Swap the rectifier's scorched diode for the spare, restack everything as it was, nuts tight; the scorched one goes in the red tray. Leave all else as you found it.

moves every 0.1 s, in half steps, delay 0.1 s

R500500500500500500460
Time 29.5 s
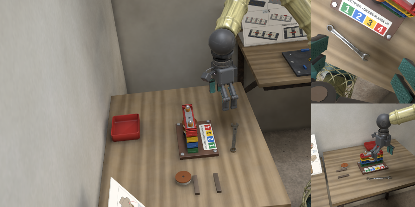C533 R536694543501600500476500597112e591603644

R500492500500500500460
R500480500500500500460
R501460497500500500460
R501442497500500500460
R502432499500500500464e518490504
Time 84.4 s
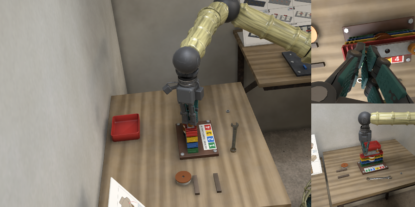C533 R505698524500600500530500595007e552644634

R501498497500394500500e488528502
R501498497500396500500e488530502
R501498497500396500500
R502498499501394502500e490526502
R501498497501394502500
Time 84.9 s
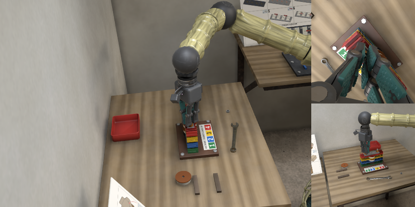C533 R505698524500600500436500577007e549652635

R501498497500396500500e489526500
R501498497500396500500
R501498497500396500500e491524499
R501498497501394502500e489530500
R501498497501394502500
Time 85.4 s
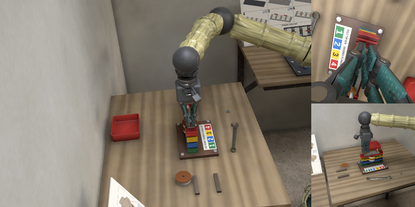C533 R505698524500600500401500489007e546658635

R501498497500396500500e493520498
R501498497500396500500
R502498499500394500500e493522498
R502498499501394502500
R501498497501396502500e493522498
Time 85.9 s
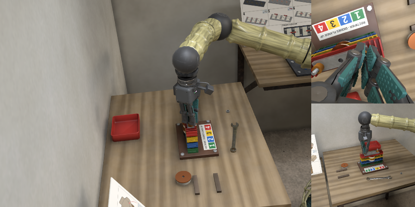C533 R505698524500600500455500411007e544664635

R501500497500396500500
R501500497500394500500e492522496
R502500499501394502500
R502500499500398500500e495520498
R502500499500400500500
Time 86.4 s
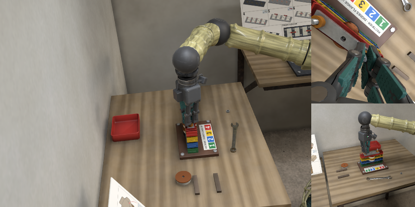C533 R505698524500600500551500414007e543669634

R501500497500418500500e495518498
R501500497500458500500
hold
hold
R502500499500500500512
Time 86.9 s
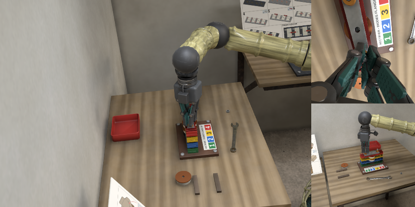C533 R505698524500600500589500454007e542672633

hold
hold
hold
R500498500500506500500
R499498498500538500500
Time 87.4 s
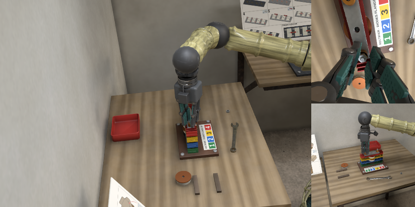C533 R505698524500600500589500454019e542672634

R499498498500576500500e504486500
R502498499500598500500e505486502
R500502500500604500500e503490503
R500500500500604500500
R502500499500604500500e506482504
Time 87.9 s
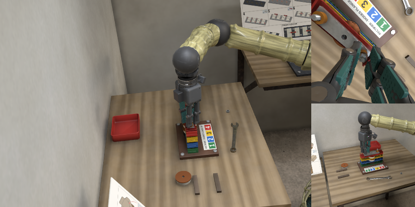C533 R505698524500600500540500408019e543669634

R502498499498604501500
R500498500497604499500e506484504
R500498500499604498500
R500500500500604500500e506480500
R501498497500604500500e506482500
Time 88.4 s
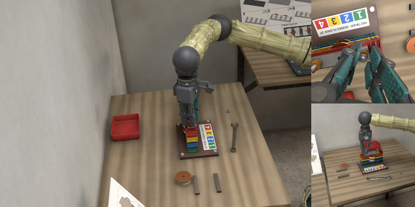C533 R505698524500600500446500416019e544664635

R502498499500606500500e506482500
R500500500500606500500
R500500500499604498500e507480502
R502498499497604499500
R500500500500604500500e509478501
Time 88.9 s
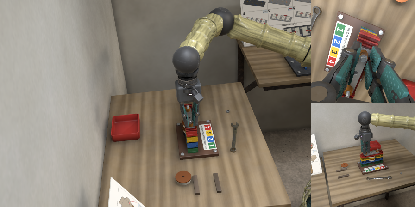C533 R505698524500600500400500500019e546658635

R502498499500604500500e508480499
R501500497500604500500
R499498498500606500500e510474498
R500498500498606501500
R500500500497604499500e511476500
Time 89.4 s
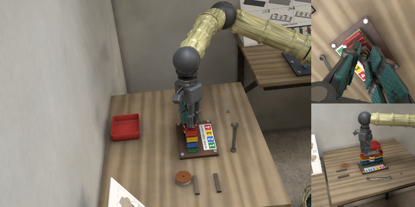C533 R505698524500600500445500584019e549651635

R500498500499604498500e510478498
R500498500500604500500e509476497
R502500499500604500500
R502500499500606500500e514470497
R502498499500606500500
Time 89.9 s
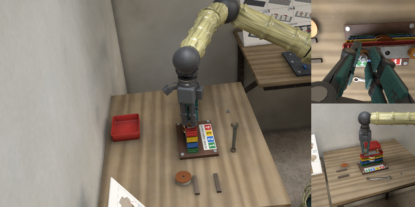C533 R505698524500600500539500592019e552644634

R499498498500584500500e511478496
R501498497498542501500
hold
R499500503
R500500500500500500500
